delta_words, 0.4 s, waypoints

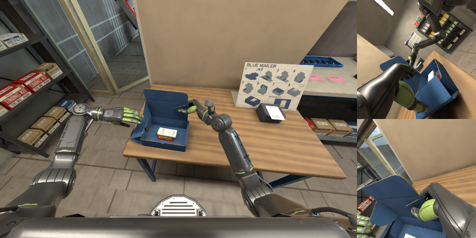R 10 437 435, -90 40 18, 16 -7 98, 4, tips 15 37 124, 17 55 124, 4 56 124, -12 58 120, -27 64 109. L -236 492 379, 62 76 19, -79 59 18, 86, tips 15 4 125, 21 -97 125, 4 -97 125, -13 -98 122, -28 -97 106. Base. Head 0 50. Camera 623, 0 77 64, 100 0 0

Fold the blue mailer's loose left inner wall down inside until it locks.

R down 1 tipaway 0 close 4t507533483i503482492m500489494r500498499l500500500 L right 1 down 1 near 1 tipaway 1 cw 1 close 1t499499500i500500500m500500499r500501500l500500500 B500500500
